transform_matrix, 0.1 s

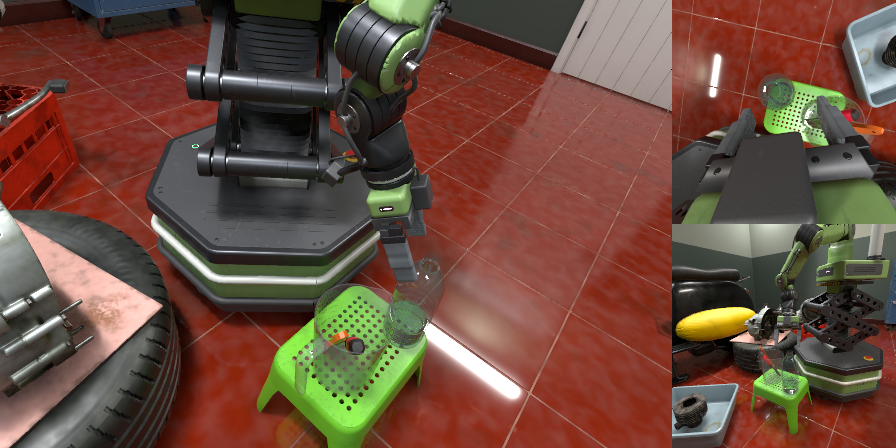R 382 207 391, 18 41 -89, 93 -37 2, 89. Camera 776 16 798, -73 14 -67, 8 99 12
matrix: 0.323 0.930 0.178 0.382 0.834 -0.368 0.410 0.207 0.447 0.016 -0.894 0.391; gripper: 0.089

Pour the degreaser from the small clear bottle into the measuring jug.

matrix: 0.274 0.953 0.129 0.376 0.868 -0.302 0.394 0.215 0.415 0.004 -0.910 0.390
